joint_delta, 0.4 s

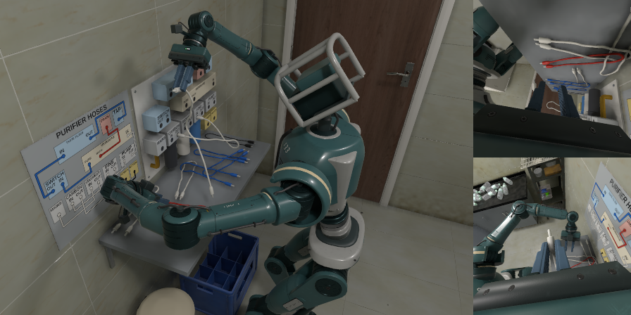R joints 127 4 -76 53 135 -81 -24, 436 123 1367, 0 73 -69, 100 -1 -1, 13. L joints 97 49 -105 74 145 -81 85, 495 203 985, -25 -69 -67, 94 -35 1, 28. Torso joints 375. Base. Camera -62 955 1763, 30 -78 -56, -93 -37 1

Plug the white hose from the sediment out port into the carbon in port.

R500500500499500499500487 B500500500
